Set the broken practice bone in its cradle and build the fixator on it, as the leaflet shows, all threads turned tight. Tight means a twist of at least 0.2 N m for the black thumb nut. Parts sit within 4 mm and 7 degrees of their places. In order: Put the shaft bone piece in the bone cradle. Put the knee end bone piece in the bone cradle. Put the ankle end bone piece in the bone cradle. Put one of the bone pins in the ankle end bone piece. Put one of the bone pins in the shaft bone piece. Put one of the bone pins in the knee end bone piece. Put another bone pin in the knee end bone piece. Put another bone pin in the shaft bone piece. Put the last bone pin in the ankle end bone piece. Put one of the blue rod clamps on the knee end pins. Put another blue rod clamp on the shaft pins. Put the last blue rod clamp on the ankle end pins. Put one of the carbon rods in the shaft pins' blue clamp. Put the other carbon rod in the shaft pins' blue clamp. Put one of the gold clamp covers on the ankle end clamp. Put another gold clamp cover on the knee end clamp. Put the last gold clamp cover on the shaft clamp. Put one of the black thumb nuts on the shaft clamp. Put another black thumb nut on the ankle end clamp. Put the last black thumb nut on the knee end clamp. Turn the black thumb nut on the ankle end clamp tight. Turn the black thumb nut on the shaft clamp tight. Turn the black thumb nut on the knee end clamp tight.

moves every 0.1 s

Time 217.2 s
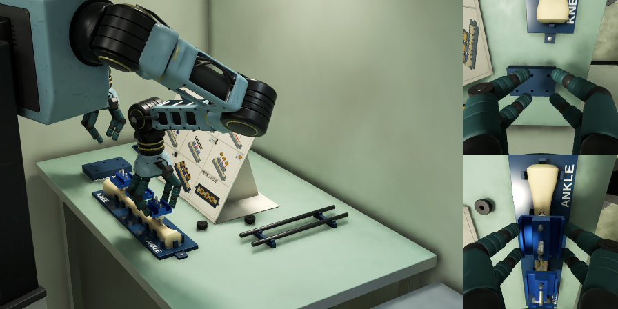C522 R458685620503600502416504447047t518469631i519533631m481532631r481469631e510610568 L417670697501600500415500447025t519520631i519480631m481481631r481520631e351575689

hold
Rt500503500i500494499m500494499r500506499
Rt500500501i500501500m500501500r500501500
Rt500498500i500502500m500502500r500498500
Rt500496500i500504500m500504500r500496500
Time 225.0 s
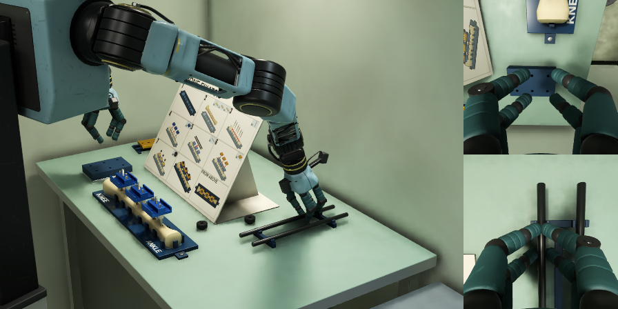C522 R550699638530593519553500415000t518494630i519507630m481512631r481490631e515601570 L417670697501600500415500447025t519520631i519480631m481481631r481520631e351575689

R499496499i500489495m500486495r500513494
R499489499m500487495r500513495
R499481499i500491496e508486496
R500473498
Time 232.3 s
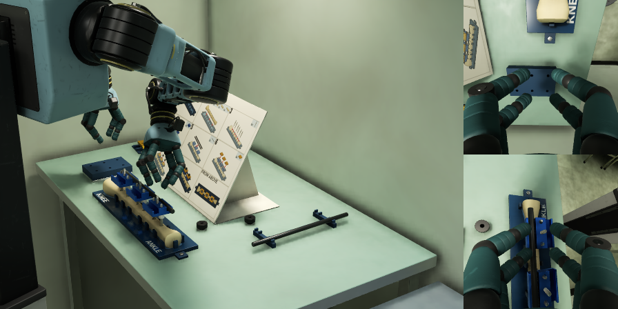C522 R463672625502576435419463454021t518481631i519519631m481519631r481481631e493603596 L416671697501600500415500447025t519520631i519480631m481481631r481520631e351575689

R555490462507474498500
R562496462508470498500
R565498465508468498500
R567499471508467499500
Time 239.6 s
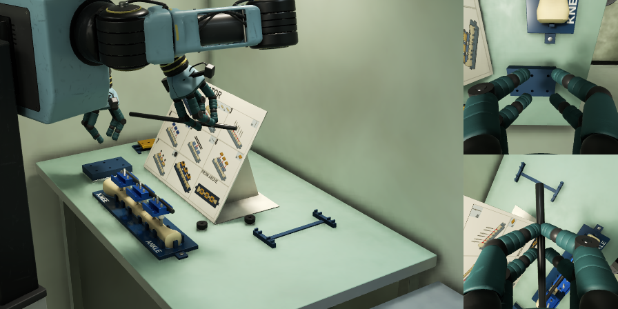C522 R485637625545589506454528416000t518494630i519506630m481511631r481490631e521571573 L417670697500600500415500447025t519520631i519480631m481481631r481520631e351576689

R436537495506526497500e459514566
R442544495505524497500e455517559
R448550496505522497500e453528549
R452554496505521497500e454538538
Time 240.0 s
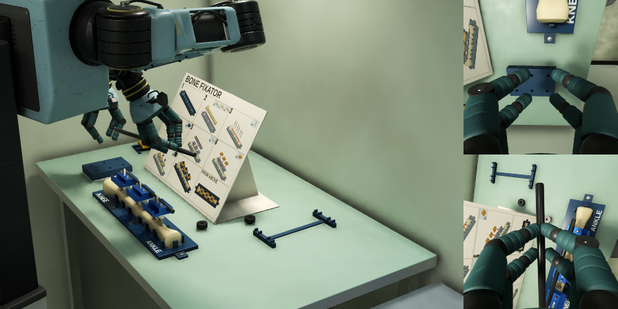C522 R466652624550587497434535433000t518494630i519506630m481511631r481490631e506577594 L416671697501600500415500447025t519520631i519480631m481481631r481520631e352575689

R456555496504519497500
R460554496504517498500
R467547497503514498500
R475538497502511499500
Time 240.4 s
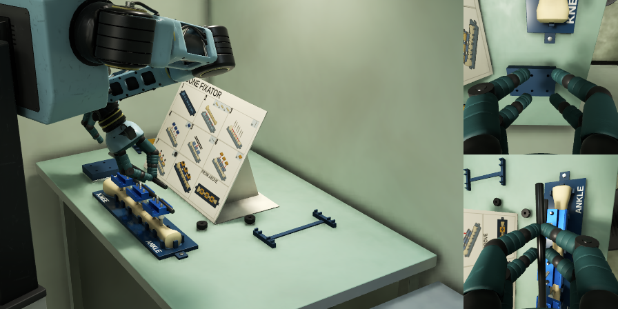C522 R453669623552585490424540449000t518494630i519506630m481511631r481490631e491591603 L416670697501600500415500447025t519520631i519480631m481481631r481520631e352575689

R485524498
hold
hold
R500500498
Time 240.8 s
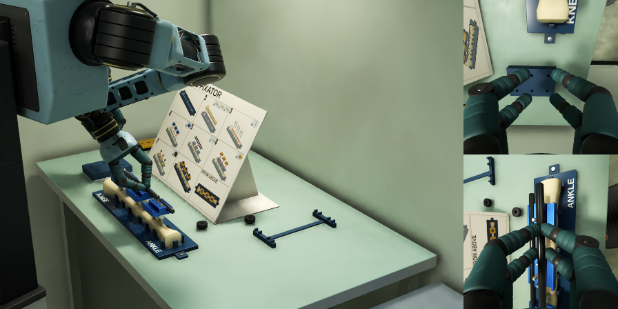C522 R450674623551585488422541452000t518494630i519506630m481511631r481490631e487596604 L417670697501600500415500447025t519520631i519480631m481481631r481520631e352575689

hold
R500499499501500500500
hold
hold
R501502498501500501500
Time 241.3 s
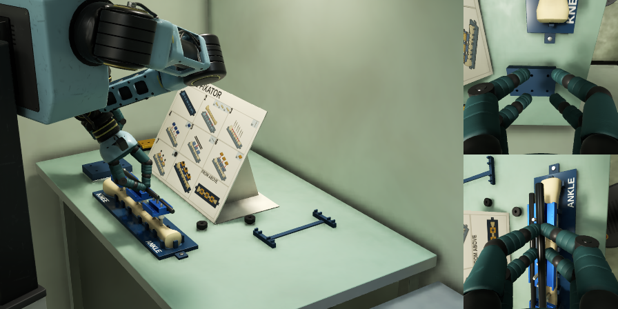C522 R450674623551585489422541452000t518494630i519506630m481511631r481490631e487596604 L416670697501600500415500447025t519520631i519480631m481481631r481520631e352575689

R503505498502501501500
R503507498
R503508498502501501500
R502509498
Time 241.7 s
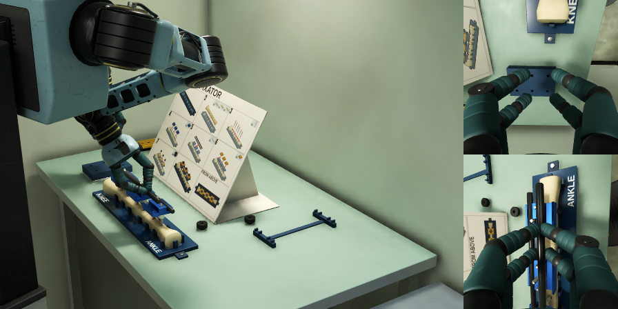C522 R451676623550586490421541454000t518494630i519506630m481511631r481490631e488596603 L417670697501600500415500447025t519520631i519480631m481481631r481520631e352575689

R501511498500501500500
R500512499496501497500
R499512500491500494500
R499510501488500492500
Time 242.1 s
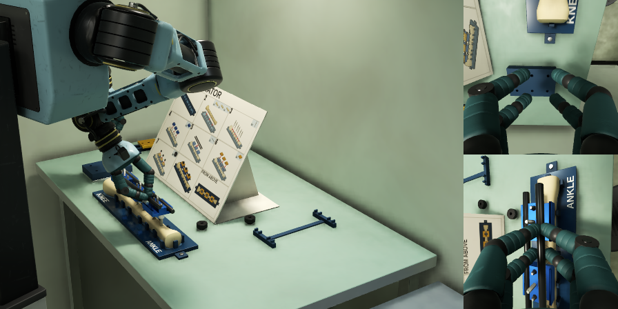C522 R451680623554583485423541452000t518494630i519506630m481511631r481490631e485599603 L417670697501600500415500447025t519520631i519480631m481481631r481520631e352575689

R498509501487500492500
R498507500488500493500
R499506500490500494500i500492496
R500504499
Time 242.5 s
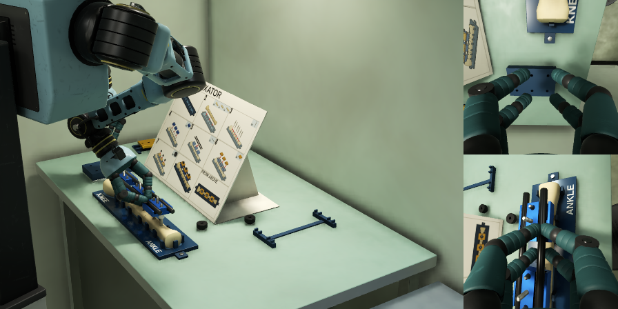C522 R451683623560575473426540446000t518494630i519506630m481511631r481490631e476602605 L416670697501600500415500447025t519520631i519480631m481481631r481520631e352575689

hold
hold
hold
Rt500502499i500496498m500492497r500508497
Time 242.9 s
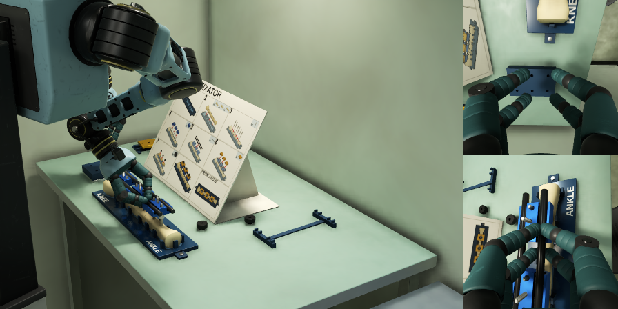C522 R451683623561575473426540446000t518494630i519506630m481511631r481490631e474603605 L417670697501600500415500447025t519520631i519480631m481481631r481520631e352575689

Rt500499500i500499499m500495498r500505498
hold
R501500499i500499499
Rm500494498
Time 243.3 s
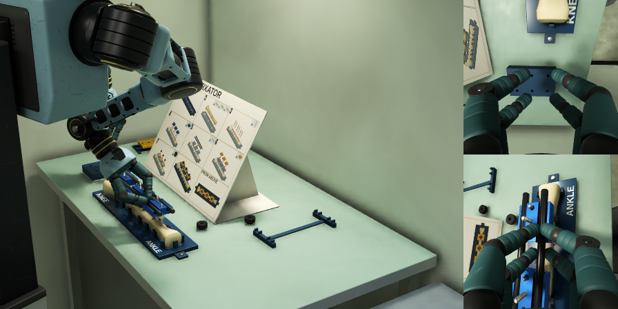C522 R451683623561575473426540446000t518493630i519507630m481511631r481489631e475603605 L416670697501600500415500447025t519520631i519480631m481481631r481520631e352575689

Rt500505498i500494497m500490496r500510495
Rt500506498i500491496m500488495r500513494
Rm500488495
Rt500501500i500499500m500494498r500505498
Rm500495498 L500499499500499500500t500507500i500494500m500493500r500507500
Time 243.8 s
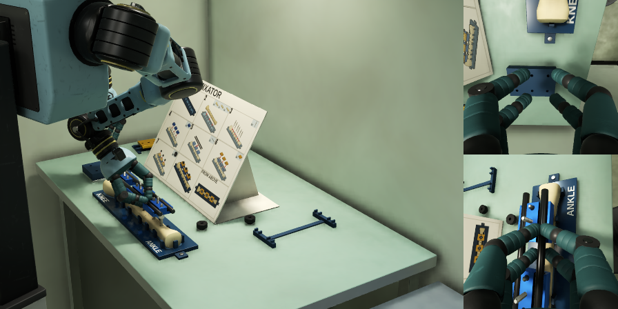C522 R451683623561575473426540446000t518494630i519506629m481511631r481490631e475603605 L416670697501600500415500447025t519520631i519480631m481481631r481520631e352575689

Rt500496500i500503500m500498499r500501499 L498499503500494500500t500518500i500482500m500481500r500519500
Rt500490501i500509501m500504500r500495500 L497499508500487500500t500522500i500478500m500477500r500522500
Rt500488501i500512501m500508500r500491500 L495499515500478500500t500516500m500482500
Rt500490501i500511501m500509500r500491500 L493499520500471500500
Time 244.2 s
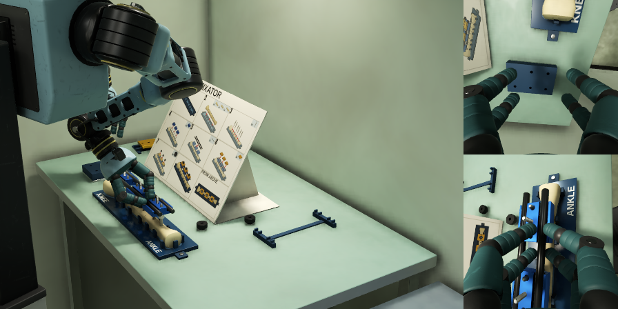C522 R451683623561575473426540446011t518486631i519512630m481514631r481486631e475603605 L416670699501600500422500437063t519540631i519461631m481461631r481539631e351575689

Ri500509501 L492500523500466500500
R500499498m500503500 L491499526501463500500r500502500
R501493498i500502500r500499500 L491499527501462500500
R501485499 L491499527501462501500
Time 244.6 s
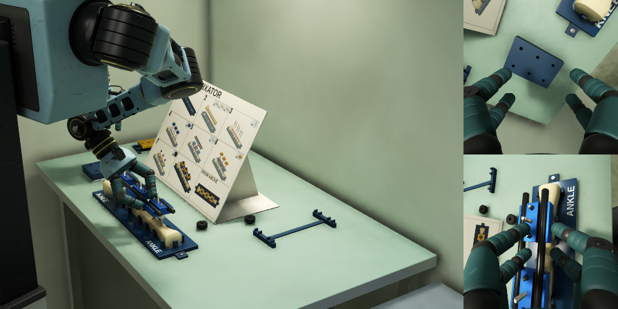C522 R451683623561575473426540446024t518480631i519521631m481520631r481480631e475603605 L413670708501600500454500411069t519543631i519457631m481457631r481542631e350576689

R501475499 L491500527500462501500
R503469498501500501500 L491501527500462500500
R517469495502499504500 L491505527501461500500
R532473491503499508500e548471491 L491510527501461500500
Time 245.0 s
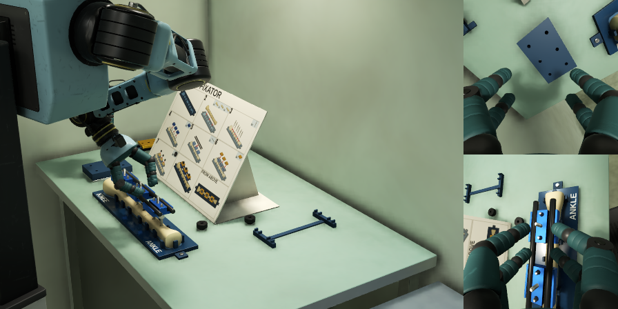C522 R452674623559576474426540446024t518480631i519521631m481520631r481480631e480598606 L410671718500600500497500400069t519543631i519457631m481457631r481543631e350577689

R548482488504498512500e562468480 L492518526501462500500
R557490485505498515500e567468468 L492526526501462500500
R561496484505497516500 L492534525501463500500
R561498484506497516500 L492538524501465500500
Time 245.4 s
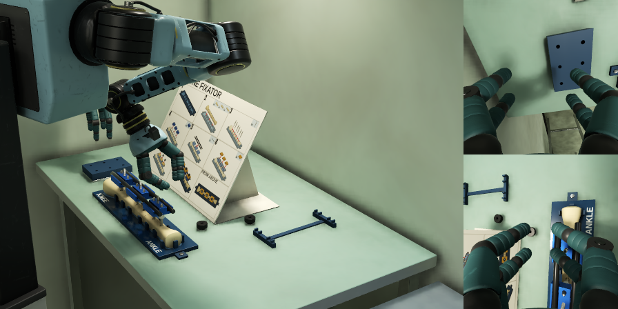C522 R469670619547586480422531446024t518480631i519521631m481520631r481480631e502587596 L407679727500600500541500409069t519543631i519457631m481457631r481543631e355581690

R560498484506497516500 L493538520501471500500
R560498484506497516500 L494533516501477500500
R560498484506497516500 L496522509501486500500
R560499484506497516500 L498510503501493500500
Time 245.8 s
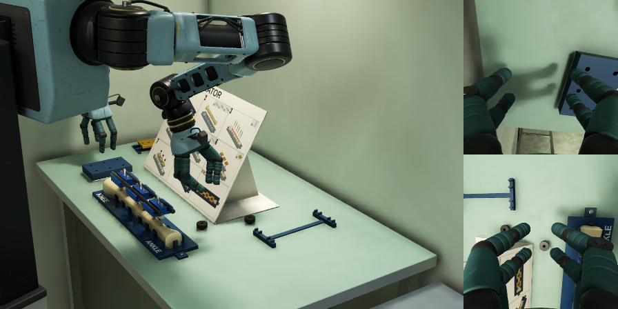C522 R489669615531594488419519444024t518480631i519521631m481520631r481480631e520580574 L405691734500600499566500425069t519543631i519457631m481457631r481543631e363589689

R560499485506497515500
R559499485506497515500
R558499485506498515500
R556500486505498514500
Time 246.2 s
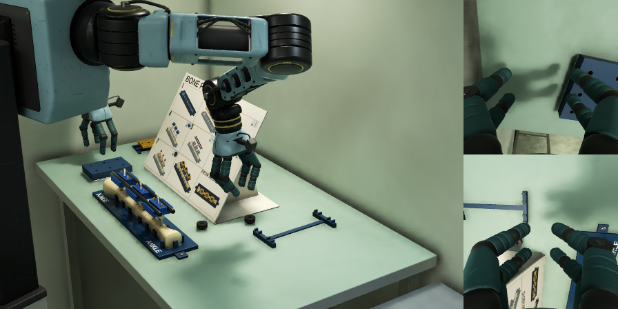C522 R509669610513599495418508443024t518480631i519521631m481520631r481480631e526576551 L405691734500600500568500426069t519543631i519457631m481457631r481543631e363590689

R548501488505498512500e501495465
R538503491504498509500
R523502494
R510501497501499503500
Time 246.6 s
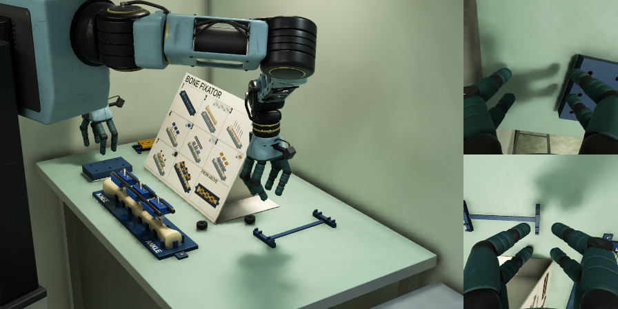C522 R522670607501600500419501441024t518480631i519521631m481520631r481480631e526575541 L405691734500600500567500426069t519543631i519457631m481457631r481543631e363590689

R502500498
hold
hold
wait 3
R498500499
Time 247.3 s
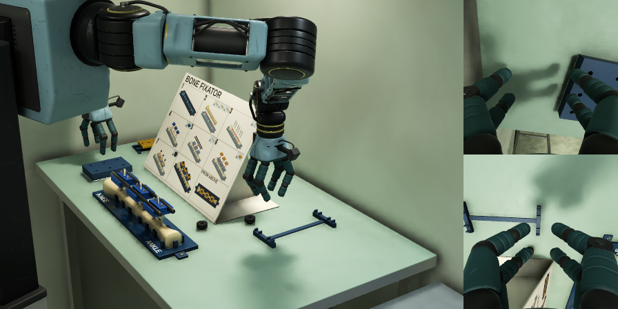C522 R523670607500600500419500441024t518480631i519521631m481520631r481480631e526575541 L405691734500600500567500426069t519543631i519457631m481457631r481543631e363590689

hold
hold
hold
hold
B505503496
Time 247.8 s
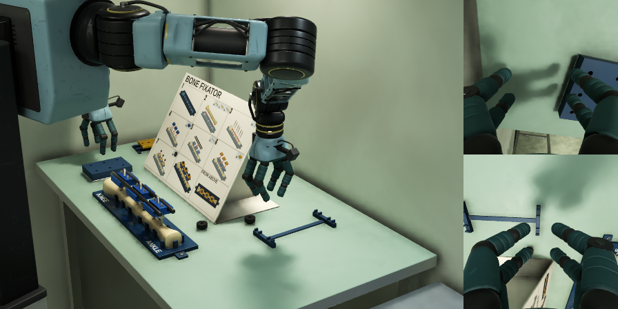C522 R523670607500600500419500441024t518480631i519521631m481520631r481480631e526575541 L405691734500600500567500426069t519543631i519457631m481457631r481543631e363590689

B514508488
B526513478
B535518470
L501503504 B543522464
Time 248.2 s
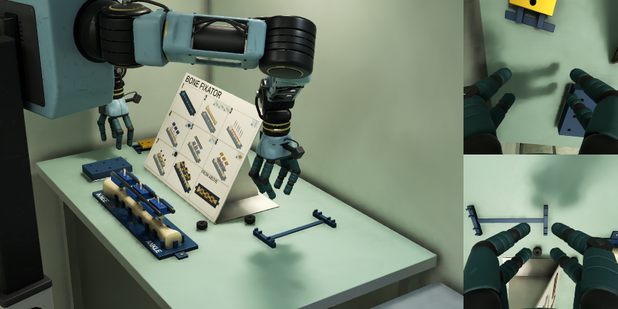C522 R528670610500600501415500447024t518480631i519521631m481520631r481480631e527575545 L419691745500600500562500422069t519543631i519457631m481457631r481543631e373590701

B548524459
B552526456
B553526456
B551526457
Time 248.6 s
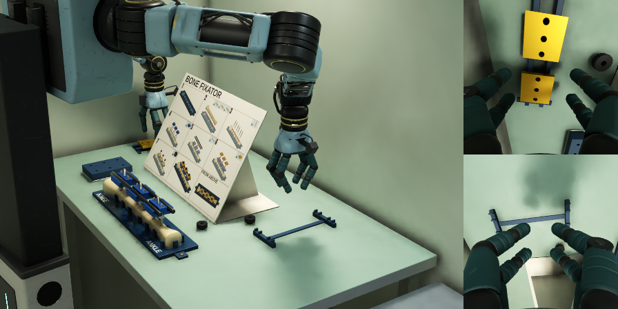C522 R538670618500600500409500458024t518480631i519521631m481520631r481480631e528575552 L447692765500600500552500414069t519543631i519457631m481457631r481543631e395590726

B547523460
B541521464
B534517471
B524513479
